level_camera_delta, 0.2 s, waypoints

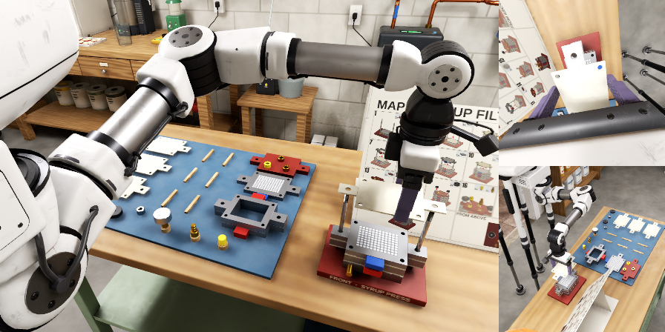R 256 375 437, 0 100 1, -37 1 -93, 89. Base. Camera 567, -2 57 82, 100 3 0

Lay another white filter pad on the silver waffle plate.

R500506500500500500492 B500500500
